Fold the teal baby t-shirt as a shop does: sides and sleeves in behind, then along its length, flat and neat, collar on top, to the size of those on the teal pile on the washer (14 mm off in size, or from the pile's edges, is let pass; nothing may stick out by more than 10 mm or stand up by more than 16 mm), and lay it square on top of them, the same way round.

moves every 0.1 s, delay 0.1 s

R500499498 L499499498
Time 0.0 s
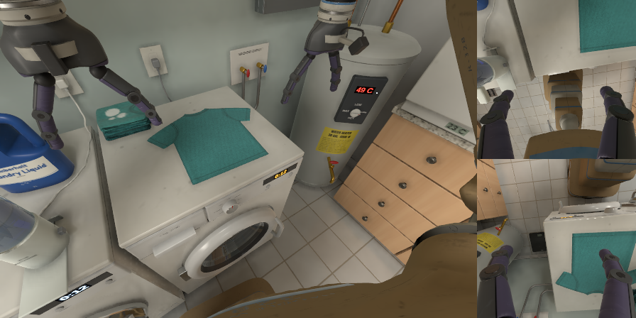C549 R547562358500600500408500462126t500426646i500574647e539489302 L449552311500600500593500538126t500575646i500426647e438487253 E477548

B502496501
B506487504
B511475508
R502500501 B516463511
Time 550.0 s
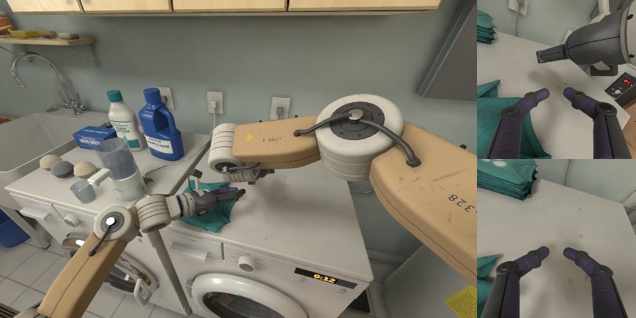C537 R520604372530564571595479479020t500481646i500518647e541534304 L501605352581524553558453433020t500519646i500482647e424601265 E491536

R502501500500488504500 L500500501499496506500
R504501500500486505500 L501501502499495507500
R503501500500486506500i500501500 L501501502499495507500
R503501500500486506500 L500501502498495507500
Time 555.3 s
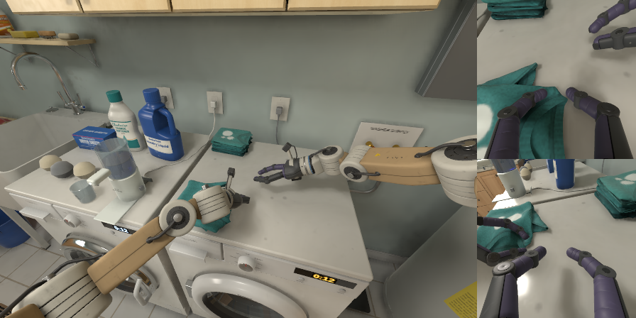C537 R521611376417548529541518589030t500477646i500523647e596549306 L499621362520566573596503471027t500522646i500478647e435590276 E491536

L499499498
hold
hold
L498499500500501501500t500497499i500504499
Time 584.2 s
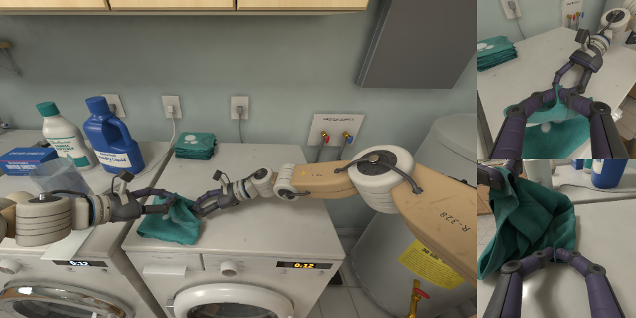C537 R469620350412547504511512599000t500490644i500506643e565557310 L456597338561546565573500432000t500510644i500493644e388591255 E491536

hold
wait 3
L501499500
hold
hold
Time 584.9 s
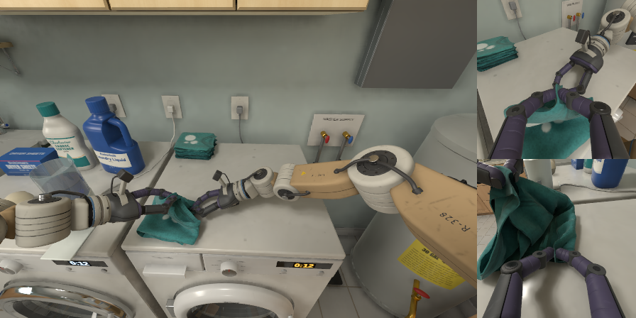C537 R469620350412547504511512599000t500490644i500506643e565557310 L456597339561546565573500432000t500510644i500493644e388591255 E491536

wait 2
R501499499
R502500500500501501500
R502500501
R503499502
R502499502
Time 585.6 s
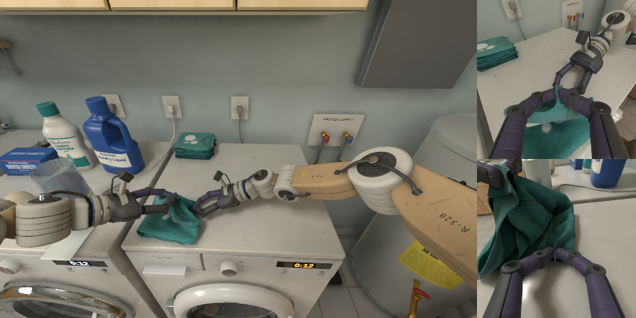C537 R469620350411546505511512599000t500490644i500506643e565558310 L456597339561546565573500432000t500510644i500493644e388591255 E491536

hold
R502498498t500511496i500486494
R503497496t500501500i500501500
R502496494t500494502i500510503
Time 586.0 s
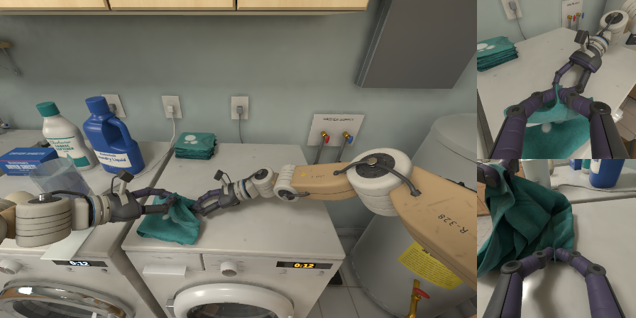C537 R469620351411546504511513599000t500490644i500506644e565558310 L456597339561546565573500432000t500510644i500493644e388591255 E491536

R501496493t500491502i500513503
R500497493t500491501i500511502
R500498494t500496500i500505501
R500498496
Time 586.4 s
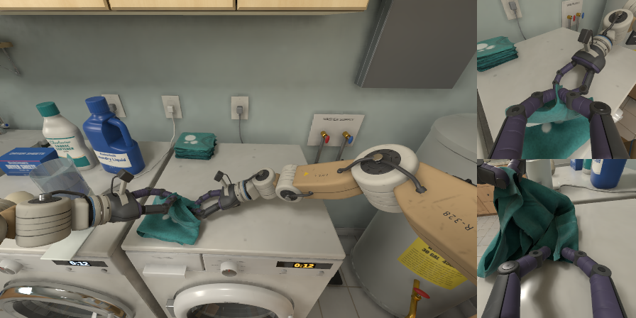C537 R469620349411546505512512599020t500481646i500518647e567556310 L456597339561546565573500432000t500510644i500493644e388591255 E491536

R500497497t500501500
R500497497
R500498497
hold
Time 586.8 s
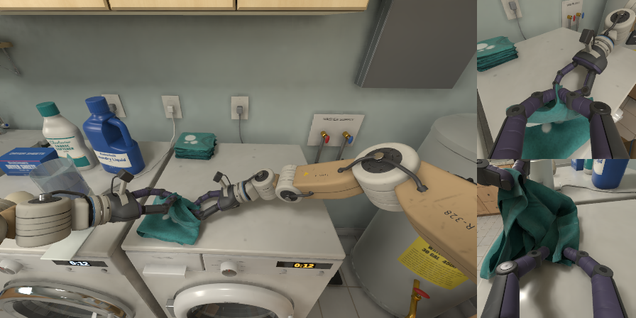C537 R469619348411546505511512599020t500481646i500518647e567556310 L456597339561546565573500432000t500510644i500493644e388591255 E491536

R501498498
hold
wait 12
R500500499
R500501500
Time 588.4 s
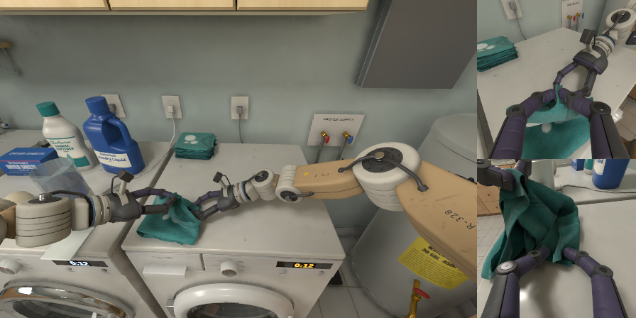C537 R469620348411546505511512599020t500482646i500518647e567556310 L456597339561546565573500432000t500510644i500493644e388591255 E491536

R500501500
R501500500
R502500501
R502499503501499499500
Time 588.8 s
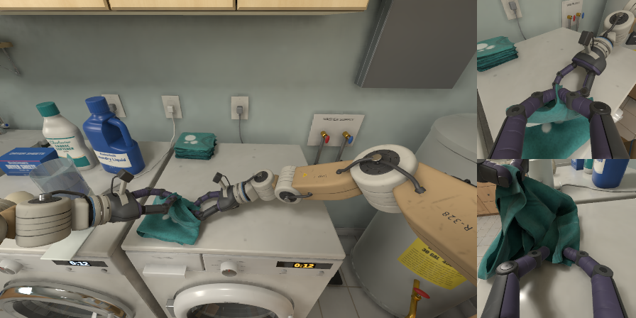C537 R469620348411546505511512599020t500482646i500518647e566557310 L456597339561546565573500432000t500510644i500493644e388591255 E491536

R502499503
R502498503500500500500 L501498499
R502496502
R501494500
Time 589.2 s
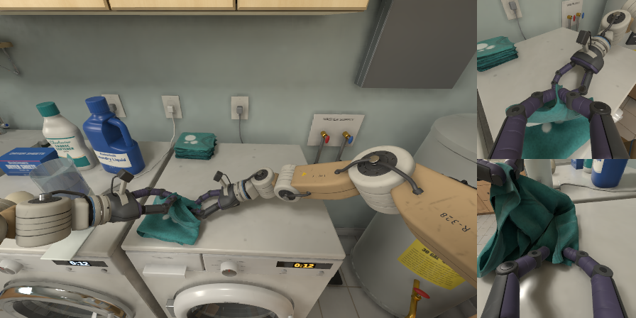C537 R469620350412546504511512599020t500482646i500518647e565557310 L456597339561546565573500432000t500510644i500493644e388591255 E491536

R501494499
R501495498
R501496498
hold
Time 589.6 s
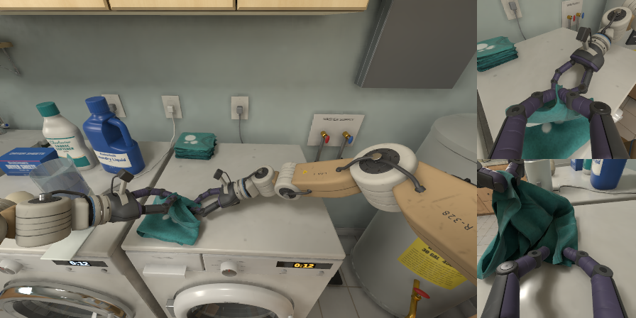C537 R469619350412546504511512599020t500482646i500518647e566556310 L456597339561546565573500432000t500510644i500493644e388591255 E491536

R501498499
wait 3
R499495500
R496492502
R491492504
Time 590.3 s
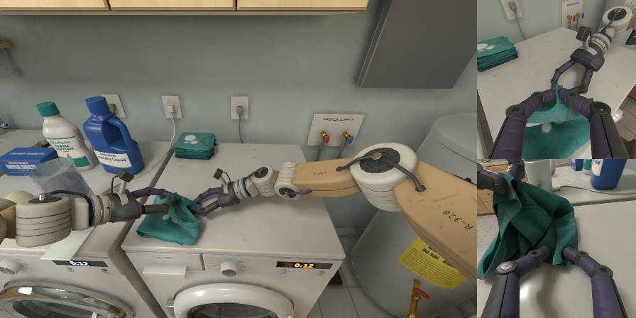C537 R469618350411546504511512599020t500482646i500518647e565555310 L456597339561546565573500432000t500510644i500493644e388591255 E491536

R487494505
R489499504
R493503501
R497504499
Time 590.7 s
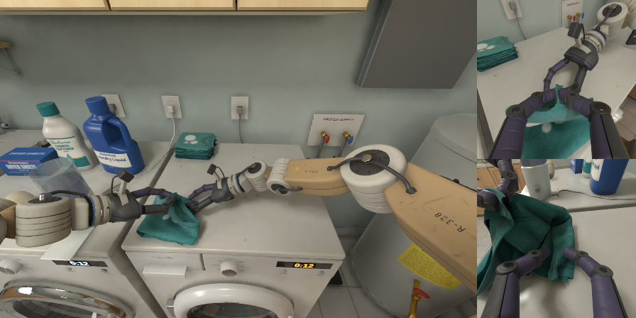C537 R464617353412546504511512599020t500482646i500518647e561557309 L456597339561546565573500432000t500510644i500493644e388591255 E491536

R500503498
R501502496
R501500493
R502499493
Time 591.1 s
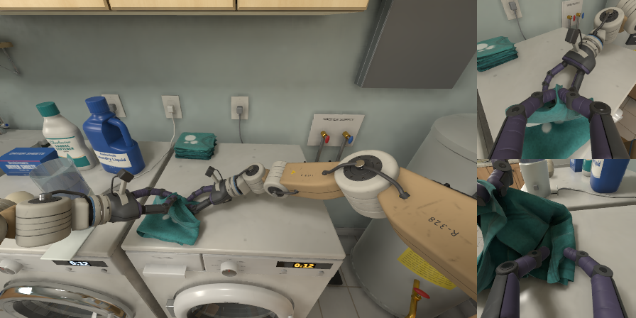C537 R463619352412546504511512599020t500482646i500518647e559558309 L456597339561546565573500432000t500510644i500493644e388591255 E491536

R502499493
R502499493
R502498493
hold
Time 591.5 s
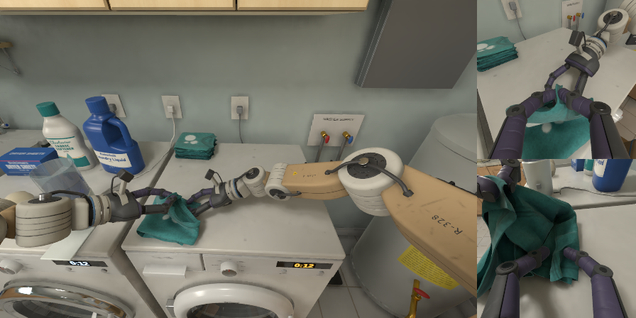C537 R463619350412546504511512599020t500482646i500518647e561557309 L456597339561546565573500432000t500510644i500493644e388591255 E491536

R501498497
R501499498
hold
hold
hold
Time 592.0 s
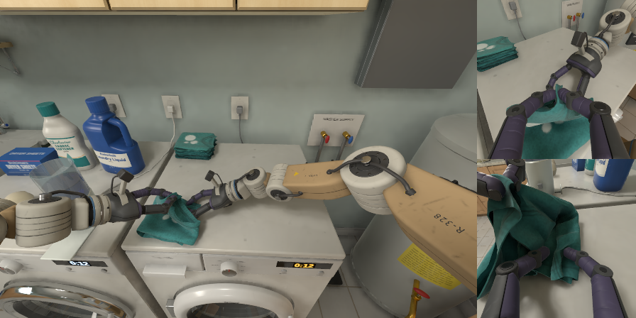C537 R464619349412546504511512599020t500482646i500518647e561557309 L456597339561546565573500432000t500510644i500493644e388591255 E491536

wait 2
R504492501
R507486504500500501500
R514487506
R520492505
R524495504
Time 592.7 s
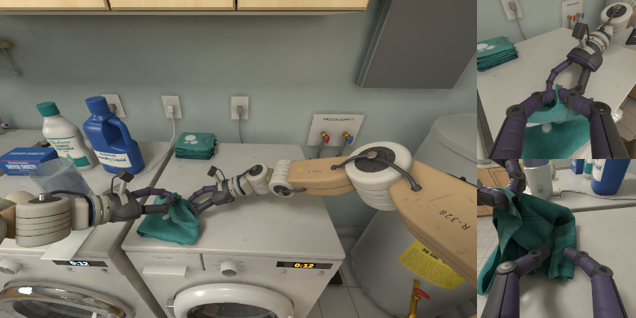C537 R467615351411546504511512599020t500482646i500518647e566554310 L456597339561546565573500432000t500510644i500493644e388591255 E491536

R525497505 L502499499
R525498507499501500500 L506500503498501502500
R523498508 L510502508497503504500
R520498509498501501500 L511502511496504504500
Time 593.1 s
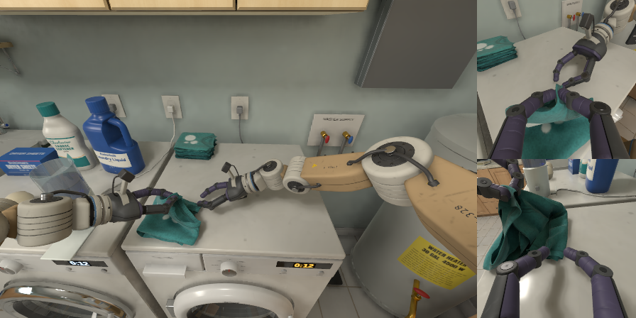C537 R476615353411546505512513598020t500482646i500518647e571553311 L457597339561547564573500431000t500510644i500493644e389591257 E491536

R519499511498502501500 L510503510496504504500
R518499513497503501500 L509503509497504504500
R517499513497503501500 L508503508497504504500
R516500515497503502500 L508504506497504503500
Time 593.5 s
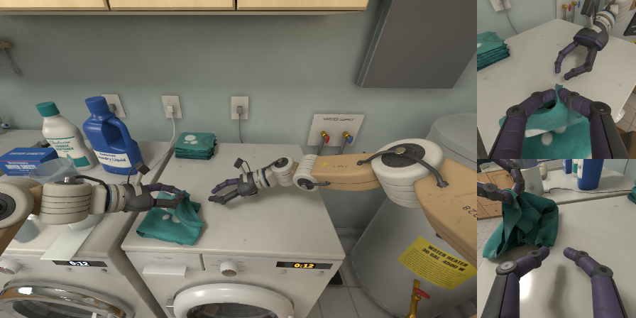C537 R485615359411545506515517597020t500482646i500518647e575555310 L462599344561555557568501426000t500510644i500493644e393586266 E491536

R515500517497503502500 L507504505498505503500
R515501518497503501500 L506504504498506503500
R513500517497503501500 L506504504498506503500
R508500510 L506505505498505503500
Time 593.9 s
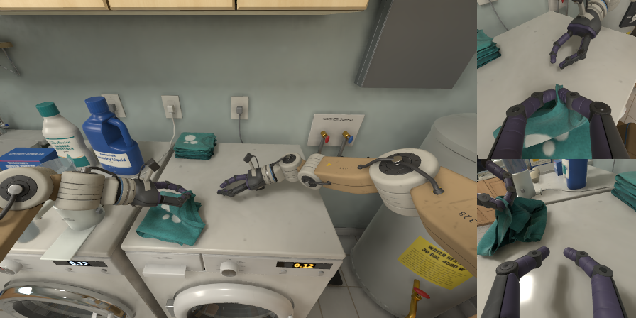C537 R491616367410543508518521596020t500482646i500518647e574560309 L464602347563559550562501421000t500510644i500493644e396582271 E491536

L505506505498505503500
L505506503498505503500
L505505503498506502500
L505506503498506502500
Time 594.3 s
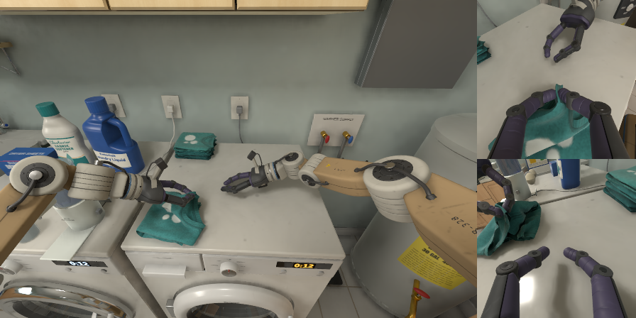C537 R492616369410543508519523595020t500482646i500518647e573561309 L467605348564563543555500417000t500510645i500493644e399579275 E491536

L505507504499506503500
L505507504499506503500
L505507503499505503500e508486511
L505507503498505502500e508485510
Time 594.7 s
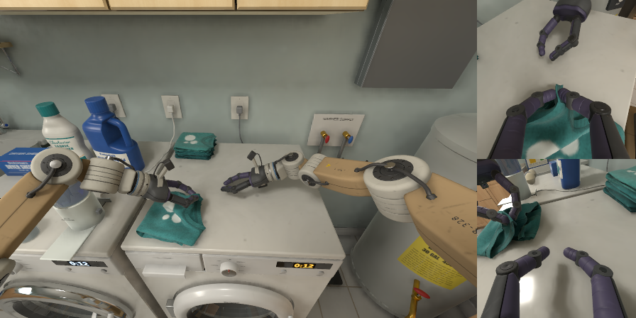C537 R492616369410543508519523595020t500482646i500518647e573561309 L469609351566566536547500412000t500510645i500493644e403575279 E491536

L504507503499505502500e508486510
L502505501
L501501499500501501500
hold
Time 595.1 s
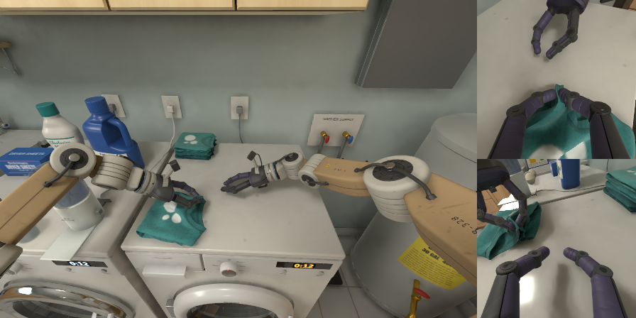C537 R492616369410543508519523595020t500482646i500518647e573561309 L470612352566568531543500410000t500510645i500493644e404572281 E491536

hold
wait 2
R500498497 L500498498
hold
hold
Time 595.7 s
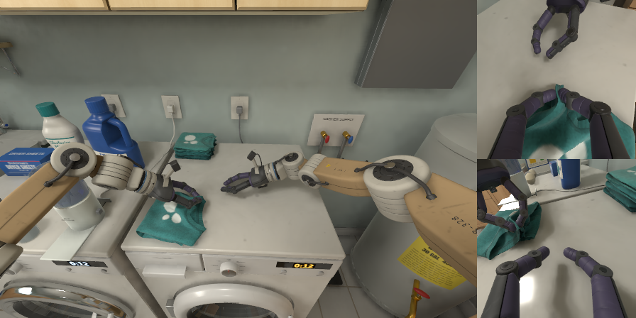C537 R492616368410543508519523595020t500482646i500518647e573561309 L470612352566569531543500410000t500510645i500493644e404571281 E491536

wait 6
L502499500500501500500
L504501501500502500500
L505502502500502499500
L505502502500502499500
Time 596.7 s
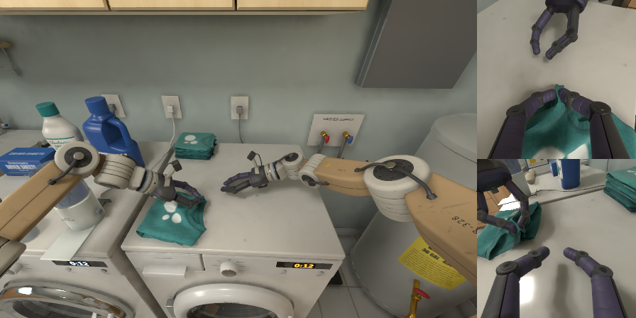C537 R492616368410543508519523595020t500482646i500518647e573561309 L471613353567568530541500409000t500510645i500493644e406570282 E491536

L505501502500502500500
L504502502
L504503501
L504504501
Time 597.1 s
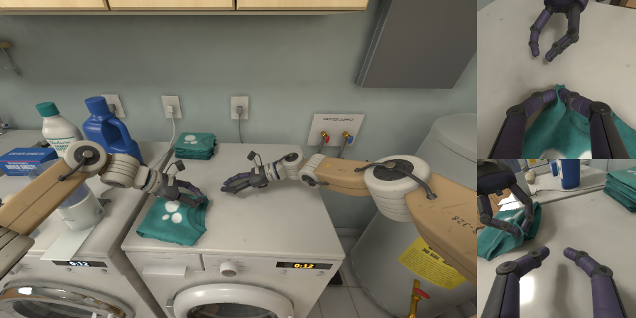C537 R492616368410543508519523595020t500482646i500518647e573561309 L473614354567568528539500408000t500510645i500493644e409569284 E491536

L503504500
L502504500
hold
L501500499
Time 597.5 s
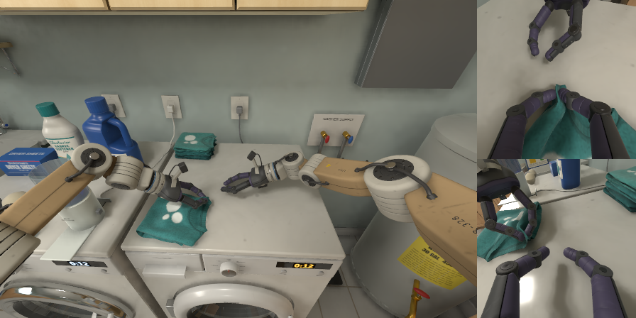C537 R492616368410543508519523595020t500482646i500518647e573561309 L474616355567568528539500408000t500510645i500493644e410569284 E491536

hold
hold
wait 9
L501499497500500501500
L501500496499501502500
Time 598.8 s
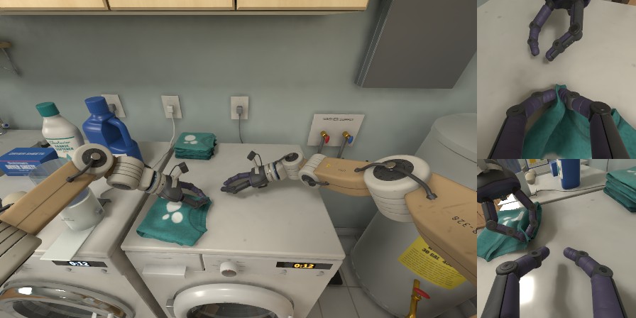C537 R492616368410543508519523595020t500482646i500518647e573561309 L474616355567568528539500408000t500510645i500493644e410569284 E491536

L502501495498501503500
L502501496498500503500
L501502496498500503500
L500503495
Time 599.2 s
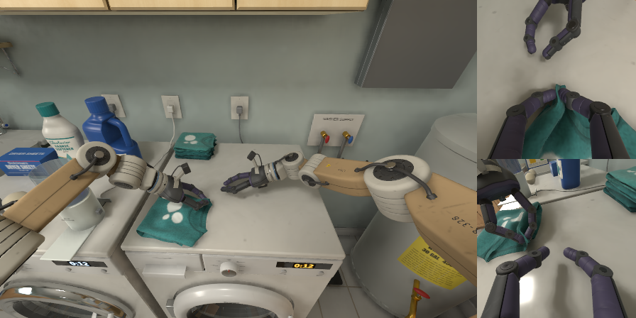C537 R492616368410543508519523595020t500482646i500518647e573561309 L475618354565572526539499408000t500510645i500493644e412568285 E491536

L500504494
L500505494t500484492i500521489
Lt500489495i500515493
L499500498t500500499i500501499
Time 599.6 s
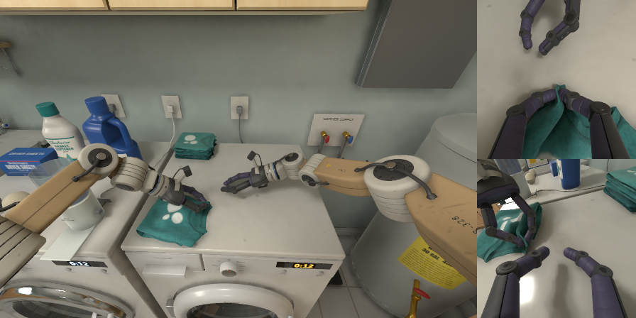C537 R492616368410543508519523595020t500482646i500518647e573561309 L475620353564573526538499408000t500510645i500493644e412570284 E491536

L499498500t500507501i500491502
L498498501t500509502i500488503
L498498501t500511502i500486503
L499498501i500491501
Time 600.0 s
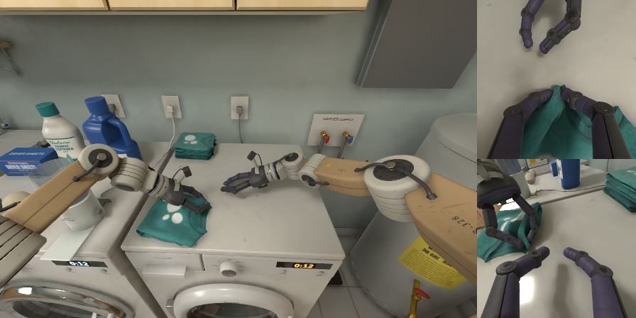C537 R492616368410543508519523595020t500482646i500518647e573561309 L474620354564573525538499408016t500517646i500484646e412568285 E491536

L499498501t500504500
L499498501i500499500
L499499501
L499498500
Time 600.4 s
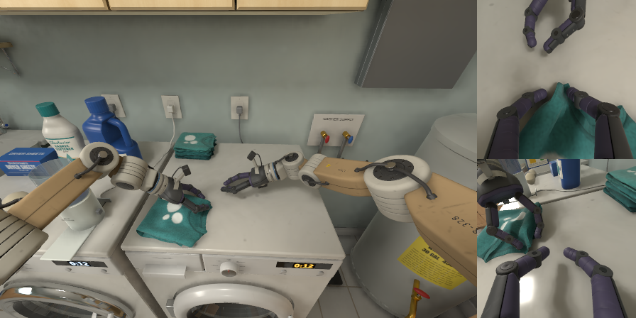C537 R492616368410543508519523595020t500482646i500518647e573561309 L473620355564573525538499408028t500523646i500478647e413567286 E491536

L500496499
L500493498
L500490497
L500488497
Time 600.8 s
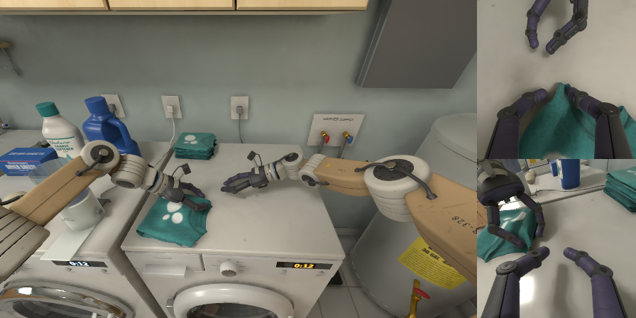C537 R492616368410543508519523595020t500482646i500518647e573561309 L473619356564573525538499408028t500523646i500478647e414566286 E491536

L500491497
hold
hold
hold
hold
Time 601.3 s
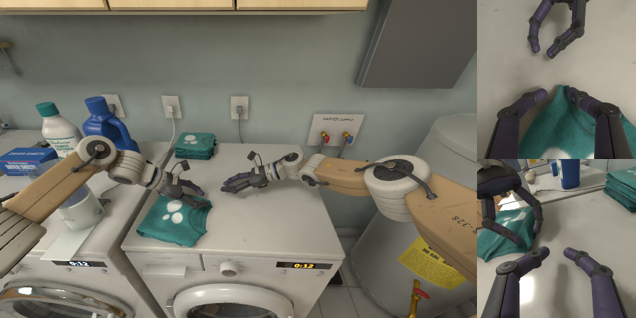C537 R492616368410543508519523595020t500482646i500518647e573561309 L473616355564573526538499408028t500523646i500478647e413565286 E491536

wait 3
L501502495500500501500
L501505494t500499500
L501506494500500501500
L501506495t500498500i500501500
L501505496t500495498i500507498
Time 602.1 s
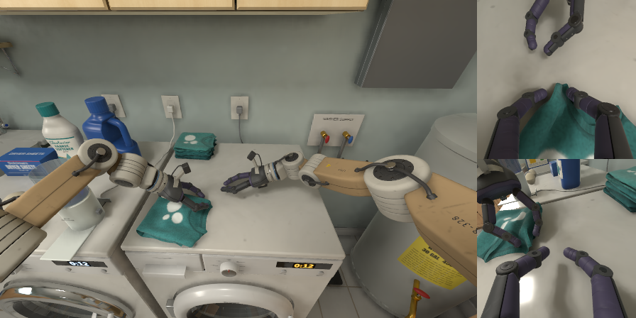C537 R492616368410543508519523595020t500482646i500518647e573561309 L473618354563573525538499408027t500522646i500478647e413567285 E491536

L500502496t500496500i500504500
L500499496t500494499i500508498
L500499496t500501500i500499500
Lt500495498i500508497
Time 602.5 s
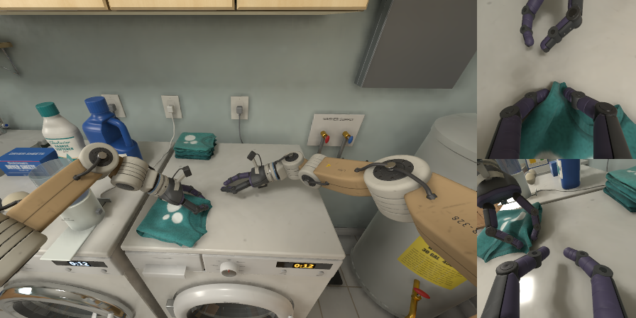C537 R492616368410543508519523595020t500482646i500518647e573561309 L474620353563574525538499408015t500516645i500485646e412569285 E491536

Lt500491497i500514495
Lt500492497i500512496
Lt500491497i500512495
L500498497t500495499i500507498
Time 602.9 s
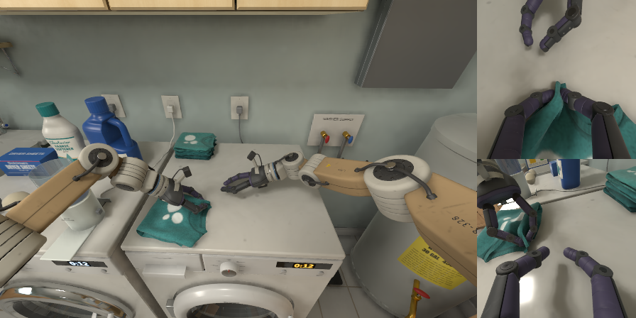C537 R492616368410543508519523595020t500482646i500518647e573561309 L474620353563574525538499408002t500511643i500493643e412569285 E491536

hold
L501497497
Lt500489496i500514494
Lt500485493i500520490
